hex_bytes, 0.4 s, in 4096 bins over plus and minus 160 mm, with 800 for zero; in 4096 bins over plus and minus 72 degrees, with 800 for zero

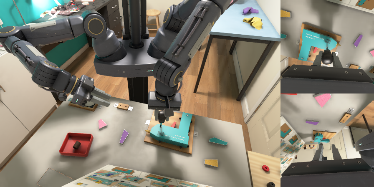R -141 453 430, 78 62 4, -5 0 100, 30. L 73 506 383, -1 100 3, -100 -1 8, 31. Base. Camera 616, -2 70 72, 100 2 0

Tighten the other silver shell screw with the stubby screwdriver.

800800800800800800BB380880678580C7FC822FFF800800800
